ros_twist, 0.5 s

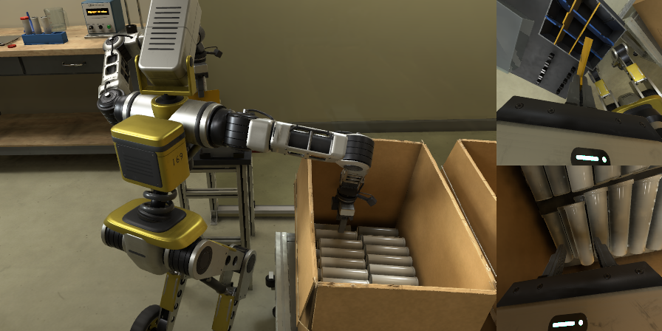R 344 -435 550, 8 11 -99, -91 -39 -12, 52. L 365 122 955, 0 0 -100, -70 -72 0, 2. Base. Camera -796 -694 1483, 75 41 -51, 46 -89 -4

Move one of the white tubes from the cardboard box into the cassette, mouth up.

right_twist: {linear: {x: 0.000, y: 0.000, z: 0.000}, angular: {x: 0.00, y: 0.00, z: 0.00}}
right_gripper: {position: 0.052}
left_twist: {linear: {x: 0.033, y: -0.117, z: -0.036}, angular: {x: 0.01, y: 0.01, z: -0.67}}
left_gripper: {position: 0.000}
cmd_vel: {linear: {x: 0.000, y: 0.000}, angular: {z: 0.000}}
